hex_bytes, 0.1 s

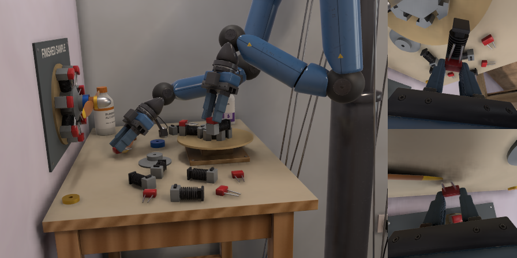R -251 359 1227, -65 63 -42, 55 0 -84, 29. L 40 250 1102, -29 92 -28, 70 0 -72, 29. Base. Camera 396, -1 25 97, 100 4 0

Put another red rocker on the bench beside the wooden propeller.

7FE8047FE7F18027F3FEC7C56CD7FB8658178C0FF6800800800
